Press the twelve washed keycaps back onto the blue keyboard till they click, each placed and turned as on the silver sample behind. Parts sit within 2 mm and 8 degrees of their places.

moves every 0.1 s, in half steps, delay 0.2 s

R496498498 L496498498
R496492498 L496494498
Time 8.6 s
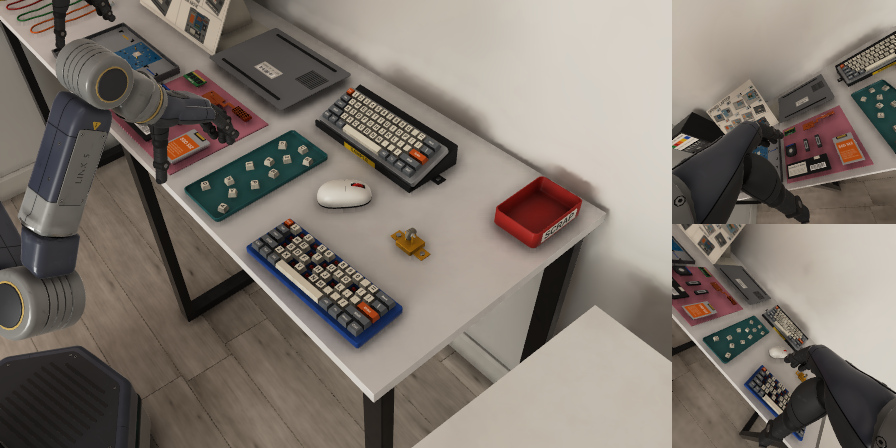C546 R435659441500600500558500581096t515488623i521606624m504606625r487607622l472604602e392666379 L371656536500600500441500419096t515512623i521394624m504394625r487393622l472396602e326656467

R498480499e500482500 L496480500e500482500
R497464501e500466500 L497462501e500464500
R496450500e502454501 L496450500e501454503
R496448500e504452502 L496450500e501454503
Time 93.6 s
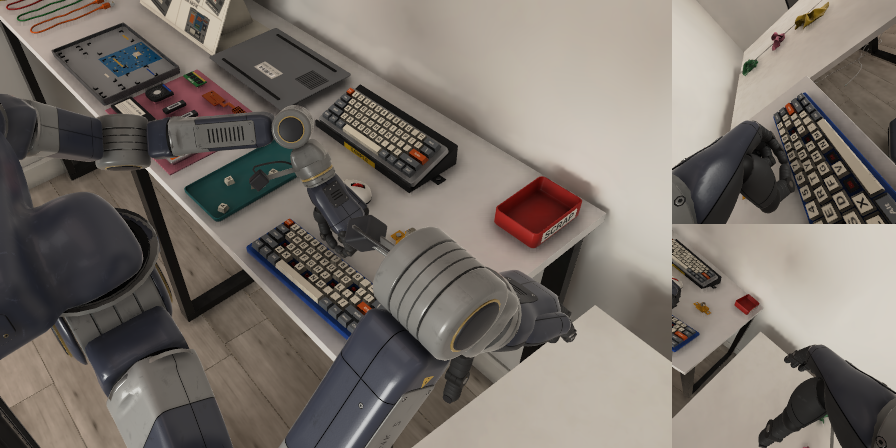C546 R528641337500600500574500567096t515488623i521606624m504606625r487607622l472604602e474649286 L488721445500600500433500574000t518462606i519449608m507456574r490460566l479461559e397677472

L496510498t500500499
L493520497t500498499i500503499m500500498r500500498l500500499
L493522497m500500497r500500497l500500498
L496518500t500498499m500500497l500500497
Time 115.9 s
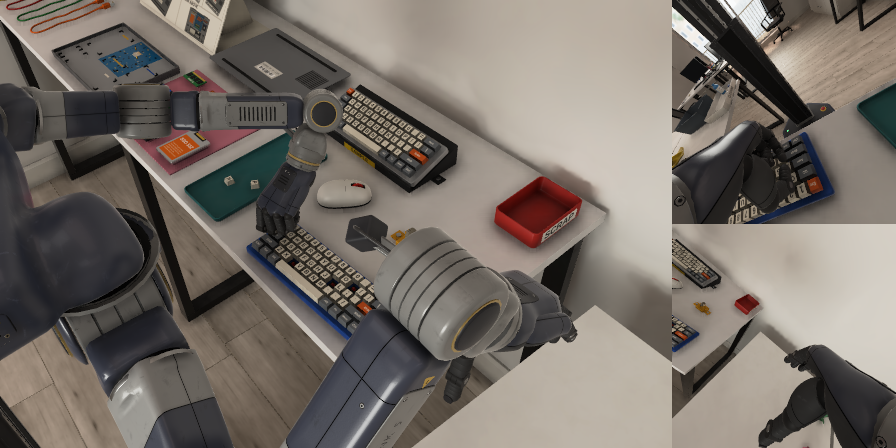C546 R528641337500600500574500567096t515488623i521606624m504606625r487607622l472604602e474649286 L460719465500600501560499580005t517468607i518439608m506457572r490459563l478460557e403663479

L460510607500436500500e443498532
L462516603500438500500t500500499r500501501l501501501
L465520592500444500500
L470522579502452501500
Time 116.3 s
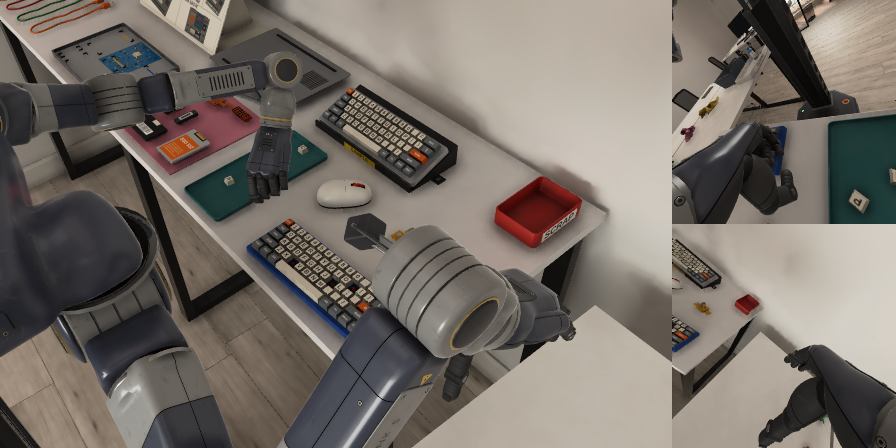C546 R528641337500600500574500567096t515488623i521606624m504606625r487607622l472604602e474649286 L452720488500600500516500599011t517471607i518435608m506457574r490459566l478460559e390664486

L480522552502468501500
L488520528501484498500
L493512510501494498500
hold
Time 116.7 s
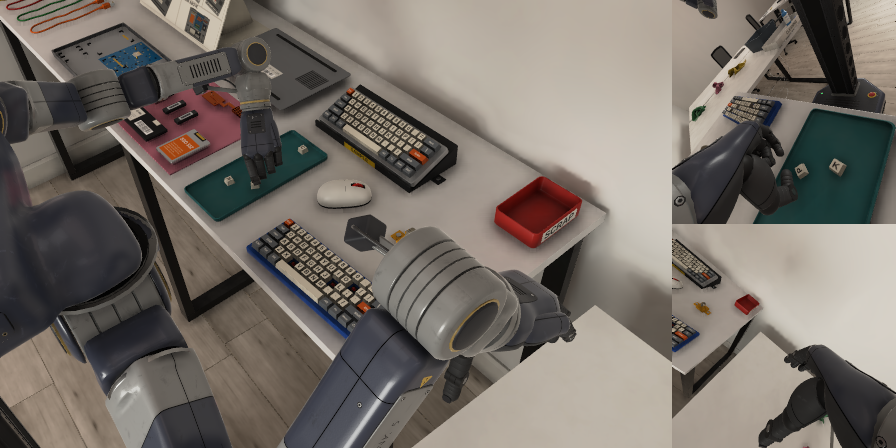C546 R528641337500600500574500567096t515488623i521606624m504606625r487607622l472604602e474649286 L447725503500600500486500599011t517471606i518435608m506456574r490460566l479461559e386664487

L498498499
hold
L496500498
L492512494
L488526493
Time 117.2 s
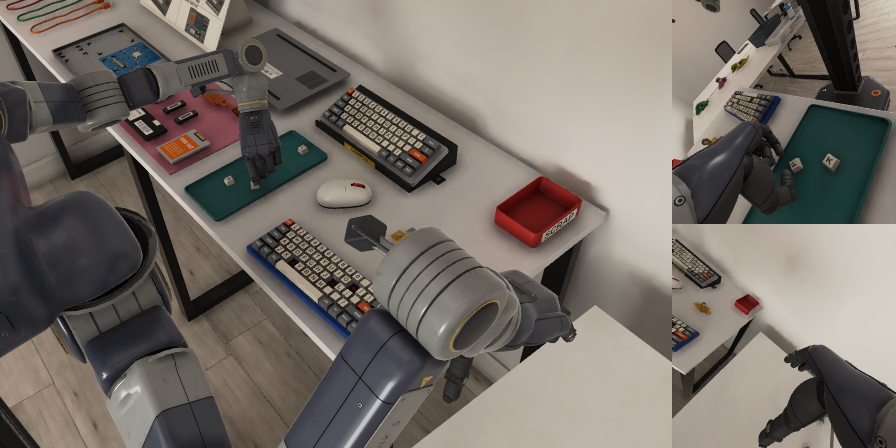C546 R528641337500600500574500567096t515488623i521606624m504606625r487607622l472604602e474649286 L447726504500600500484500599011t517471606i518435608m506456574r490460566l479461559e385665487

L489526495
L494518499t500496500i500504500
Lt500495500i500505500
L498502499
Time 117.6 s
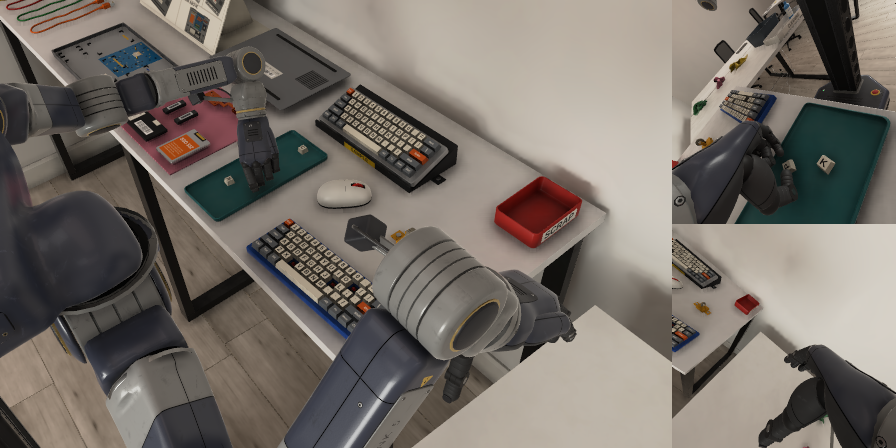C546 R528641337500600500574500567096t515488623i521606624m504606625r487607622l472604602e474649286 L445730503500600500484500599011t517471606i518435608m506456574r490460566l479461559e385667486

Li500505500
Li501505500
Lt500499500i501505500
Lt500502499i500501499
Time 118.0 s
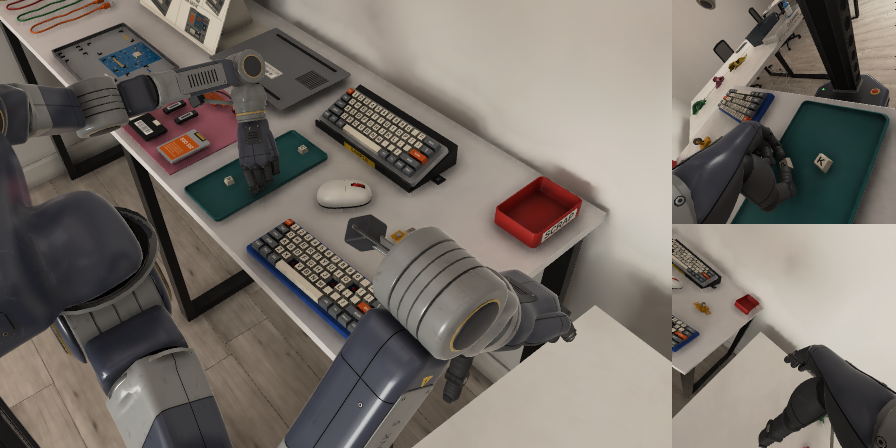C546 R528641337500600500574500567096t515488623i521606624m504606625r487607622l472604602e474649286 L445731503500600500484500599003t517466606i518440608m506456574r490460566l479461559e385667486

Lt500498498i500502498m500500499r500500499l500500499
Lt501495497i501504497m500500497r500500497l500500497
Ll501500497
Lt501494497i501506497m500500497r500500497
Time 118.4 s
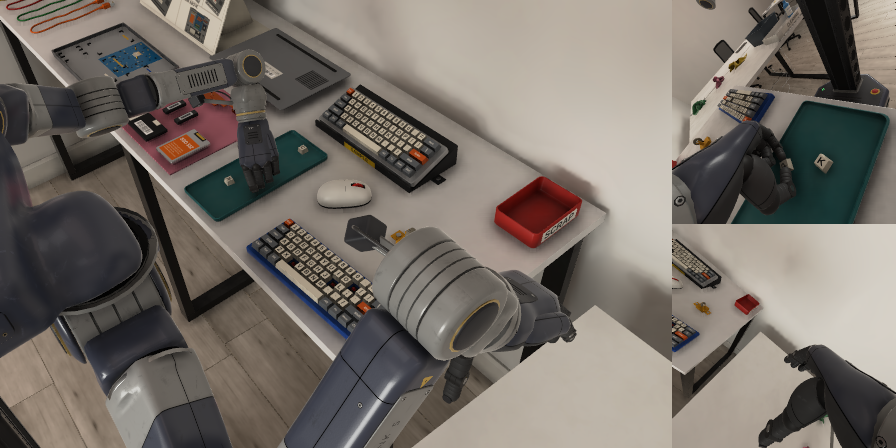C546 R528641337500600500574500567096t515488623i521606624m504606625r487607622l472604602e474649286 L445731503500600500484500599003t517467606i518442608m506456573r490460565l479461559e385667486

Li501507497m500500497r500500497l501499498
Lt500494498m500500497l500500498
Lm500500497r500500497l500500498
L498496499m500500497r500500497l500500498
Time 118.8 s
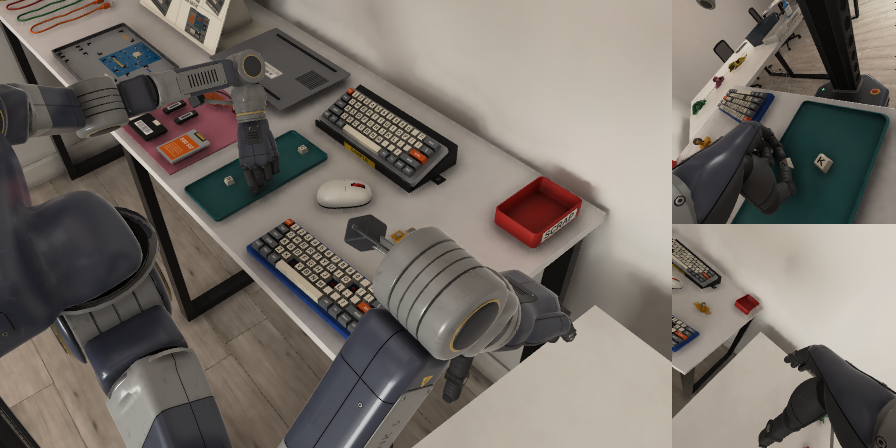C546 R528641337500600500574500567096t515488623i521606624m504606625r487607622l472604602e474649286 L445731503500600500484500599003t518467606i519441608m506456569r491460562l479461556e385667486

L498486499
L499474497m500500497r499499497l500499498
L502468490500498500500
L513464475500494500500e489500504
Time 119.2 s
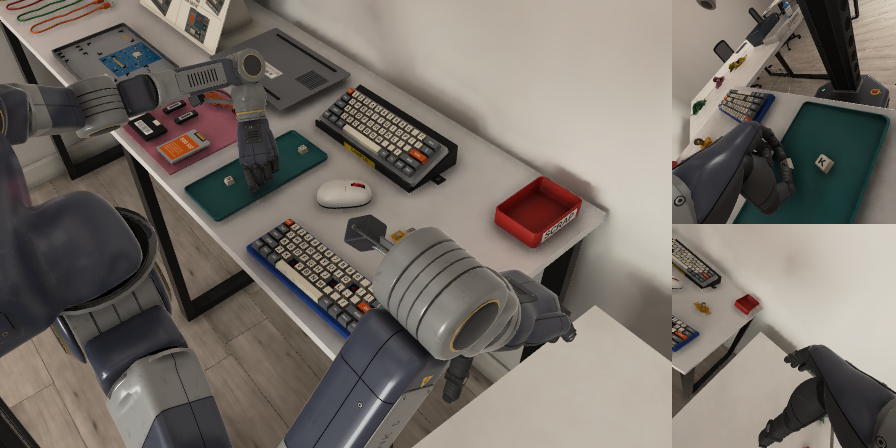C546 R529641337500600500574500567096t515488623i521606624m504606625r487607622l472604602e474649286 L445729503500600500484500599003t518467607i519442608m506456566r491460559l479460553e384667486

L537462440500488500500t501493496m500499498r500499499l500499499e490510498
L558460410500480500500e497520486
L568468392500476500500e509526478
L572476387498476499500r500498499l500499499e519526476
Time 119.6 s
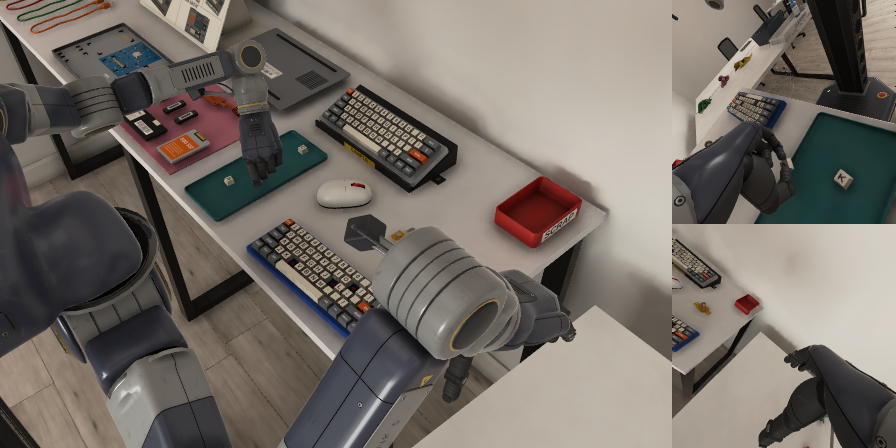C546 R528641337500600500574500567096t515488623i521606624m504606625r487607622l472604602e474649286 L451721494500600501478499597003t518467607i519442608m506456564r490459557l478459552e382669485

L572488387498474499500e526524474
L572496387498474499500e532520472
L572498387500474500500e537516470
L572500387501474498500e544512469
